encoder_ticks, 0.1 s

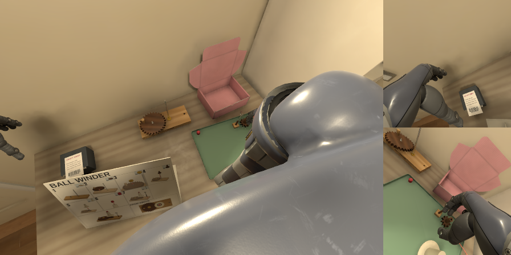R joints 72 0 16 113 39 -106 -73, 207 -443 201, 1 1 -100, 100 -3 1, 34, tips 15 22 124, 24 72 125, 6 71 125, -10 40 66, -21 40 59. L joints 53 54 -48 106 40 -98 18, 508 289 390, 0 0 -100, -100 0 0, 96, tips 15 12 123, 21 -106 124, 4 -106 125, -13 -107 122, -28 -104 102. Torso joints 734. Base. Head -33 62. Camera 87 -35 796, 39 -26 -88, -55 -84 0
2864,2044,2230,3331,2496,844,1222,34,15,22,124,24,72,125,6,71,125,-10,40,66,-21,40,59,2654,2657,1502,3258,2509,928,2250,96,15,12,123,21,-106,124,4,-106,125,-13,-107,122,-28,-104,102,734,0,0,2048,1672,2753

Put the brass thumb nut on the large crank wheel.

2895,2106,2264,3204,2466,862,1128,35,15,22,124,24,72,125,6,71,125,-10,40,66,-21,39,59,2654,2657,1502,3258,2508,928,2250,96,15,12,123,21,-106,124,4,-106,125,-13,-107,122,-28,-104,102,734,0,0,2048,1672,2752
